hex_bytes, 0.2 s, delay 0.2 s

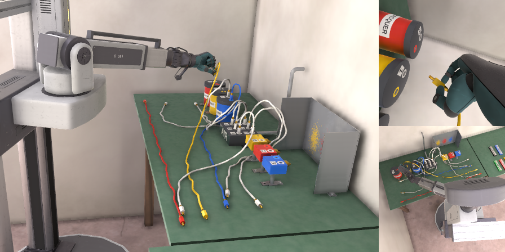R 158 511 1941, 92 37 -12, 20 -17 97, 0, tips 19 36 105, 19 57 103, 7 32 70, -8 29 64, -17 31 57. Base. Camera 1518, 2 38 93, 100 -5 0

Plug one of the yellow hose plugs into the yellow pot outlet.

8CC7E38EB8067BB7A5FF87F17A88337F0842829800800800800800800800800800800800800
